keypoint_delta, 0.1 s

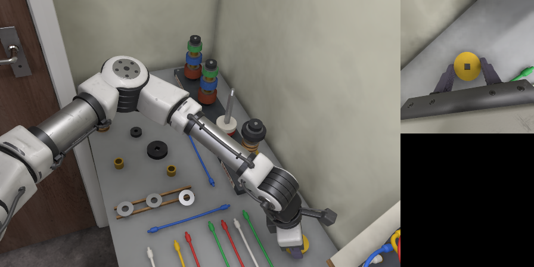R 281 737 346, 42 90 -4, -9 0 -100, 52. Base. Camera 1555, 6 74 67, 100 -8 0

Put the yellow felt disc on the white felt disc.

R499493500499501497500501505
